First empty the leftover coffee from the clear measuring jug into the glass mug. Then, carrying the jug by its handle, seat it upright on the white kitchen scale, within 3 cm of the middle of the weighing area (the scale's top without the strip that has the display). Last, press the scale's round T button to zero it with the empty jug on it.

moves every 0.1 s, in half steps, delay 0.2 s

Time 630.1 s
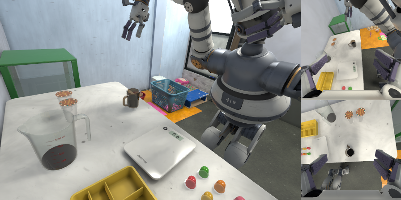C528 R480523443475590464449520584120e540484416 L562504366434553553573530561120e642509297

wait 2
R495504493496500499500
R490512486492502499500
R484520475487502496500
R478526464481502495500e490500508
R472532452475504493500e488500512
R472536442469506492500e486502512
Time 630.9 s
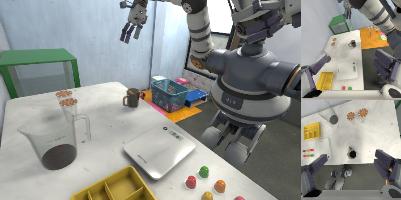C528 R477526439477588458451527583120e539485416 L562504366434553553573530561120e642509297

R470540432464508487500e482506511
R470542419456512484500e477506514
R471540410451514481500e477506514
R475536400445516476500e477506516
R479530393442518469500e474510518
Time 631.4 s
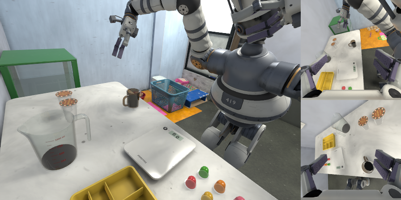C528 R470537421483572433462558572120e534486419 L562503366434553553573530561120e642509297

R484522385438520462500e474510520
R489512382433522453500e474510522
R492500385430524447500e474510522
R495490389428524438500e474512522
R498478396425524432500e473514524
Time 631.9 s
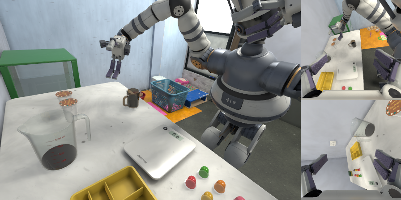C528 R465543391487532406499595532120e527488424 L562503366434553553573530561120e642508297

R501468405424522423500e475512524
R501460415425518418500e477512524
R502454423422512411500e477514526
R502454433423508407500e477516526
R500450443422504405500
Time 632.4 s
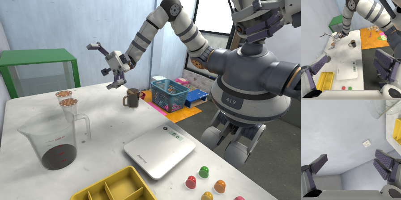C528 R465535366472479406561572466120e520492429 L562504366434553553573530561120e642508297

R494452456420502404500
R486462467418502402500
R475474479418504404500
R469490490417508406500
R465506502415512406500
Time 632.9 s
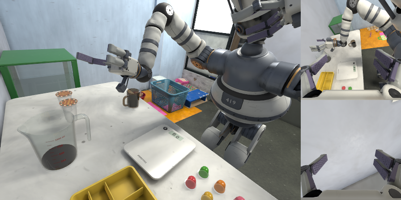C528 R463524353438459434578468447120e513498435 L562504366434553553573530561120e642509297

R468522510417514408500e472542507
R473536513419514408500e474542512
R481544517421516409500e477538514
R493546517426518414500e481534517
R503544517430518416500e482532519
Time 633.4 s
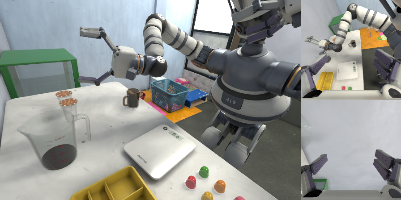C528 R454529355406491466511401497120e507507436 L562504366434553553573530561120e642508297

R512542514435518419500e484530522
R518534511440518424500e486528522
R525526510446518429500e488526522
R527518509450516436500e490522523
R527510507457514444500e492518521
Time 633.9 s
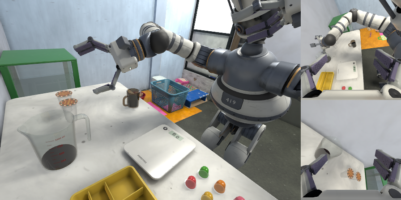C528 R457539358414542472449434556120e502516441 L562504366434553553573530561120e642508297

R528504505464512451500e493518517
R526500503471510458500e495514515
R522496502476508465500e496510511
R516496503483506473500e496508509
R512496502487504481500e499506506
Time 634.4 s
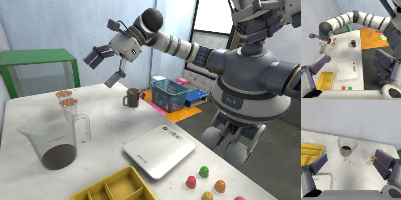C528 R464541360436566461438486577120e500521447 L562504366434553553573530561120e642508297

R508496501494502489500
hold
R500500500500500500500
hold
hold
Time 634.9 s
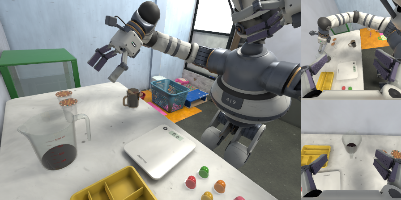C528 R467540360444571457439500579120e499522448 L562504366434553553573530561120e642508297

R500524500500500500460
R500550500500500500460
R498572500500500500460
R498582500
R500582500500500500460
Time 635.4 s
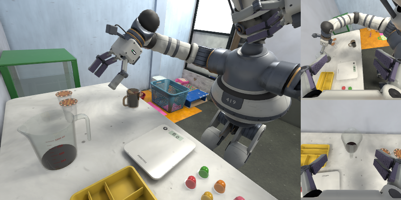C528 R466547360443571457439500580120e499524449 L562504366434553553573530561120e642508297

R502574500500500500467
R502556500
R502538500
R500518500
hold
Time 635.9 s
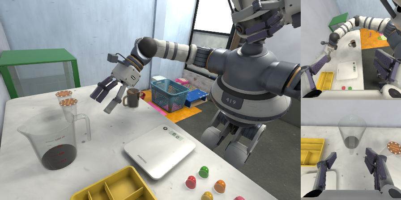C528 R466565360443571457440500580080e498533451 L562504366434553553573530561120e642508297

hold
hold
hold
hold
R484518489
R467538478500502500496
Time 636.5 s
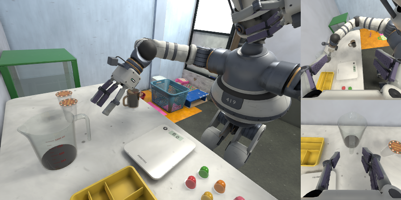C528 R466566360443571457439500580063e497534452 L562504366434553553573530561120e642508297

R455554470
R453554467498502500485e500534465
R460548473
R471536479
R484520489
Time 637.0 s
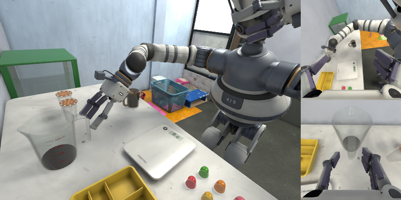C528 R457577353444571458441500580062e497538445 L562504366434553553573530561120e642508297

hold
hold
R500500500500500500460
R500500500500500500460
R500500500500500500464
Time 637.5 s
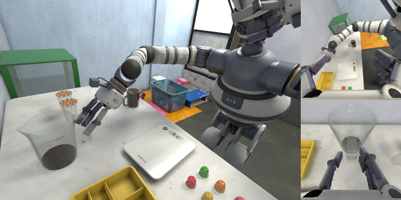C528 R454581351443571458440500580044e498541442 L562504366434553553573530561120e642508297

hold
hold
hold
hold
hold
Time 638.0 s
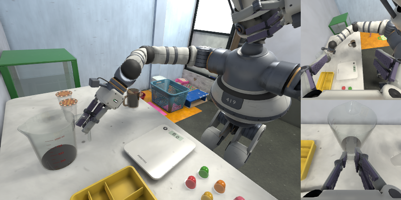C528 R454581351443571458440500580021e498541442 L562504366434553553573530561120e642508297

R498492500
R500480500
R502466500500502500500
R506458503502504498500
R514456511506508491500
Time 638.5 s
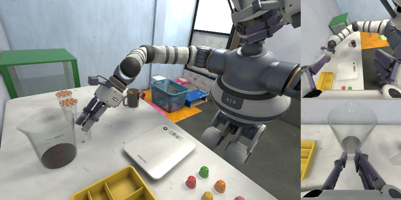C528 R454579351444572458441500581021e498540442 L562504366434553553573530561120e642508297

R523458518508514487500
R534460528509522483500
R540462536509528481500
R546464539509530481500
R550466539509532481500
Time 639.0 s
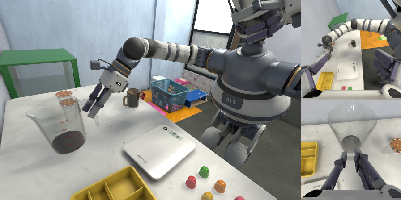C528 R460568357448580471452501588021e498533440 L562504366434553553573530561120e642508297

R553470542507534483500
R553472544505534483500
R553474546503536482500e505470505
R553476544503536482500e506462509
R553478544503536484500e509454516 Le502500500
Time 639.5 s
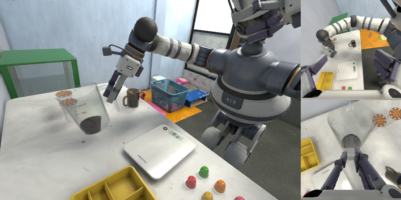C528 R473560368457590491480500598021e500525438 L562504366434553553573530561120e642508297

R553476544501536484500e512452523
R555480546499536484500e513452527
R555480544499536484500e515454529
R553484544499538484500e517456531
R553482544497538485500e518458536
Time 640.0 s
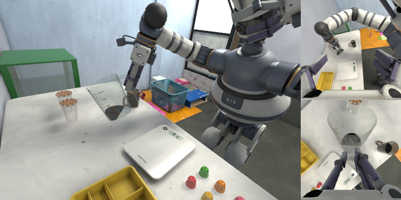C528 R487554379471596503513501599021e502514443 L562504366434553553573530561120e642508297

R553484544495536485500e513470539
R553486542495536485500
R550488539495536485500
R550490539495536485500
R544490536494532487500
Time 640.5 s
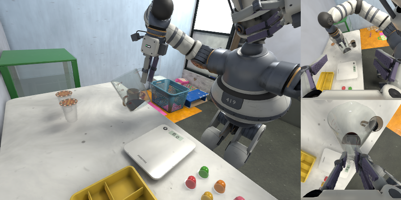C528 R501550390486599506544501590021e506506452 L562504366434553553573530561120e642508297

R537492531494528489500
R530496524494524491500
R523498518495520493500
R518498513497514495500
R510498510497510495500
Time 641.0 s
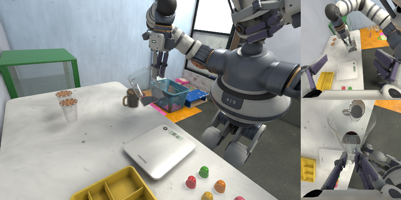C528 R511549398498600501566500575021e507506463 L562504366434553553573530561120e642508297

R505500505
hold
hold
hold
R496496501496502497500
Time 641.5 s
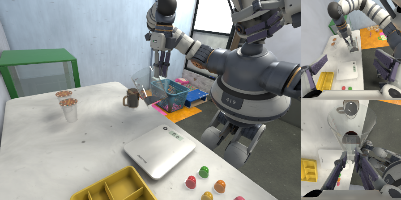C528 R513549400501600500570500571021e507506466 L562504366434553553573530561120e642508297

R491494504491504492500
R484492507486506487500
R478492510482506485500
R476490512481506482500
R475488514481506482500
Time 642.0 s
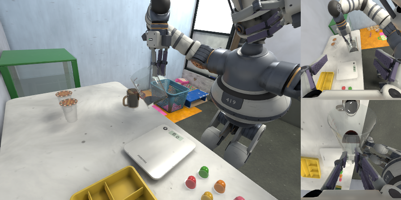C528 R511548401507599492572500569021e507509470 L562504366434553553573530561120e642508297

R475488514480508484500
R477488516482508485500
R479488517484506487500
R481490515486504489500
R484492511487504492500
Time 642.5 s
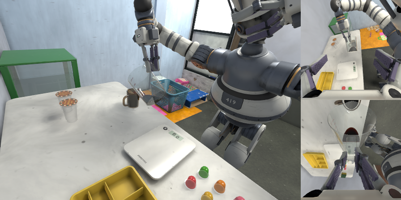C528 R504545405522594474577500564021e508516480 L562504366434553553573530561120e642508297

R486492510489504492500
R488494510491504492500
R490494508491504492500
R492494509493502495500
R492496509493502495500
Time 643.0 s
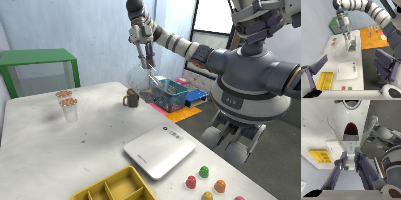C528 R500543408528588463579501561021e509520485 L562504366434553553573530561120e642508297

R493496507495502495500
R493496507495502495500
R495494505494502497500
R495494507494502497500
R495494507494502497500
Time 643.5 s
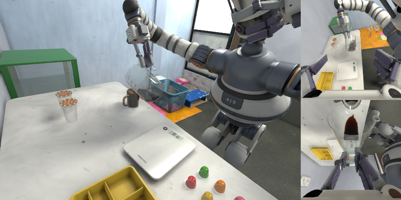C528 R498542410532584457580500560021e510522488 L562504366434553553573530561120e642508297

R493496507493502495500
R493496507493502495500
R495496507495502495500
R495496507494502497500
R495496507494502497500
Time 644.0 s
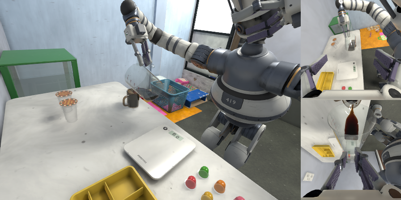C528 R497541412534581452581501559021e511524490 L562504366434553553573530561120e642508297

R493496507494502497500
R493496507495502495500
R493496507495502495500
R495496507494502497500
R494496509494502497500
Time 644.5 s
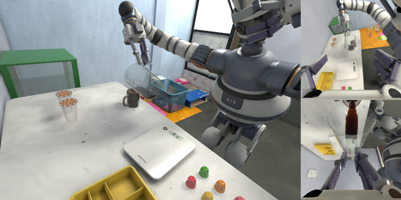C528 R495540413536577447582500557021e511525492 L562504366434553553573530561120e642508297

R494496509494502497500
R492496509495502495500
R493496507493502495500
R495496507492502497500
R494496509494502497500
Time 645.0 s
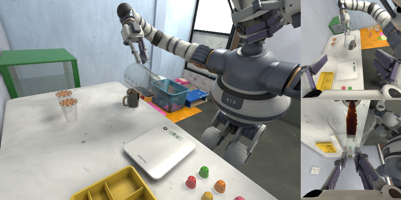C528 R493539415538573443583500556021e512527493 L562504366434553553573530561120e642508297

R492496511495502495500
R490496512493502495500
R489496514489502494500
R489494516487504494500
R489496518489504494500
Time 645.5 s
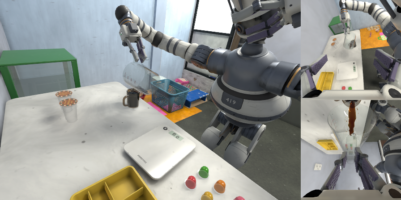C528 R491538418540567437584501554021e513528495 L562504366434553553573530561120e642508297

R489496518489504494500
R489496516489504492500
R491498515489504494500
R494498509
R497500504498500498500
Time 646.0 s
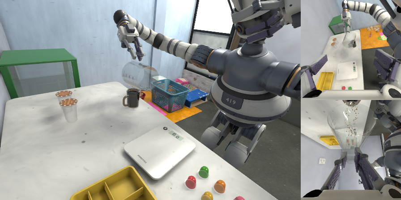C528 R488537423541557429586501551021e515531498 L562504366434553553573530561120e642508297

hold
hold
R506500491506498503500
R513502482511496508500
R521504471518494511500
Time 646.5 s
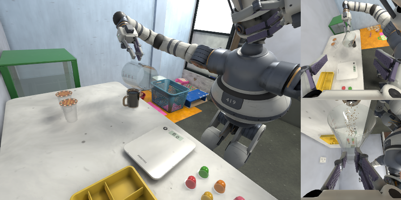C528 R488538423542556429586500551021e516532499 L562504366434553553573530561120e642508297

R525506464524492514500
R530510459527490517500
R534514457529490519500
R535514462527488519500e480474462
R532512467525486519500e481476460
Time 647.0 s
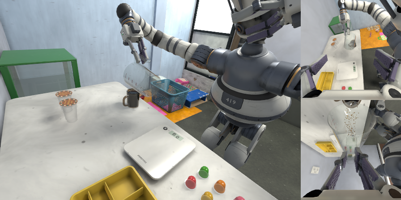C528 R494540414537575445582501557021e512527493 L562504366434553553573530561120e642508297

R525508474521478518500
R518504477518472515500
R514502480516468515500
R511504482514468515500
R509504483512468514500
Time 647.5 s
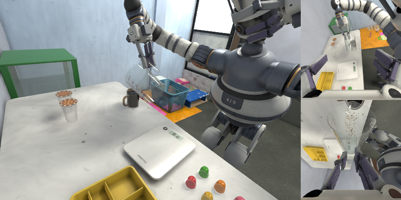C528 R501542407531590469570500571021e508520483 L562504366434553553573530561120e642508297

R507506483509466516500
R505506483509466516500
R507504483509466516500
R505504485507466516500
R505506485505466517500
